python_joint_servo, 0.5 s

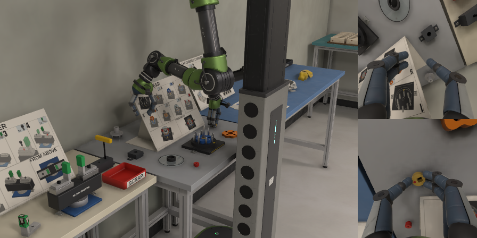R joints -19 -27 93 -39 -81 -64, 244 -237 19, 0 0 -100, -8 100 0, 20, tips 0 -18 145, 12 19 147, -12 19 146. L joints -14 -23 121 -36 -80 -116, 352 220 192, 0 0 -100, 65 76 1, 36, tips 0 27 145, 12 -26 146, -12 -26 147. Torso joints 842. Base. Camera -832 1705 856, 52 -78 -35, -83 -56 0
right.servo_j([-0.334, -0.463, 1.632, -0.682, -1.418, -1.119])
right.gripper.move(0.020)
right.move_thumb(0.000, -0.018, 0.145)
right.move_index(0.012, 0.019, 0.147)
right.move_middle(-0.012, 0.019, 0.146)
left.servo_j([-0.245, -0.404, 2.118, -0.630, -1.395, -2.020])
left.gripper.move(0.036)
left.move_thumb(0.000, 0.027, 0.145)
left.move_index(0.012, -0.026, 0.146)
left.move_middle(-0.012, -0.026, 0.147)
torso.move(0.842)
base.move(0.000, 0.000, 0.000)

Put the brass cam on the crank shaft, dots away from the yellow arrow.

right.servo_j([-0.862, -0.546, 1.932, -0.624, -1.678, -1.137])
right.gripper.move(0.005)
right.move_thumb(0.000, -0.011, 0.143)
right.move_index(0.012, 0.012, 0.145)
right.move_middle(-0.012, 0.013, 0.145)
left.servo_j([-0.244, -0.403, 2.117, -0.629, -1.395, -2.021])
left.move_thumb(0.000, 0.028, 0.145)
left.move_index(0.012, -0.026, 0.147)
